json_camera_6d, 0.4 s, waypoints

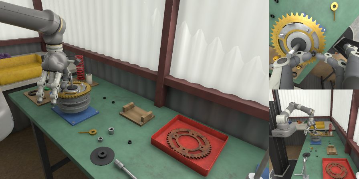R -331 1 791, -5 90 43, -18 42 -89, 10, tips 0 -19 158, 30 102 172, 0 14 160, -30 101 173. Base. Camera 1243, 5 -90 -44
{"arm": {"position": [-0.331, 0.001, 0.791], "rotation": [0.982, 0.124, -0.145, -0.185, 0.420, -0.889], "gripper": 0.010, "thumb": [0.000, -0.019, 0.158], "index": [0.030, 0.102, 0.172], "middle": [0.000, 0.014, 0.160], "ring": [-0.030, 0.101, 0.173]}, "base": [0.000, 0.000, 0.000]}

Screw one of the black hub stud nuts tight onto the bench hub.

{"arm": {"position": [-0.330, 0.001, 0.792], "rotation": [0.806, -0.221, 0.550, 0.590, 0.375, -0.715], "gripper": 0.014, "thumb": [0.000, -0.020, 0.158], "index": [0.030, 0.117, 0.163], "middle": [0.000, 0.016, 0.160], "ring": [-0.030, 0.119, 0.161]}, "base": [0.000, 0.000, 0.000]}
